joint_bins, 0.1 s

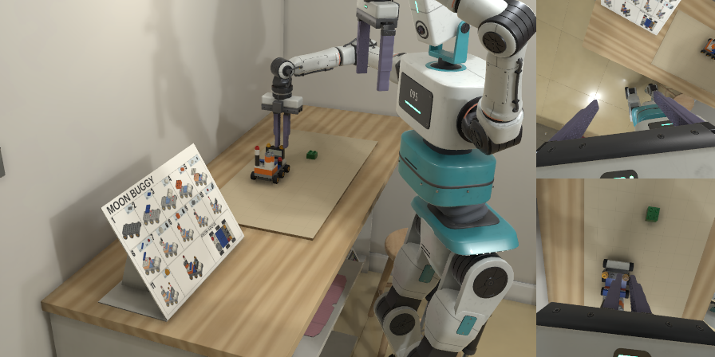R joints 74 85 -78 101 -92 86 -39, 389 -484 117, 0 0 -100, -82 57 0, 18. L joints 162 29 -118 85 148 -110 50, 330 174 530, 0 0 -100, 0 -100 0, 128. Torso joints 383. Base. Camera 818 1492 923, -17 -89 -42, -98 19 0

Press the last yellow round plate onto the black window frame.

130 130 130 130 129 132 128 36 128 128 128 128 128 128 128 255 128 128 128 128
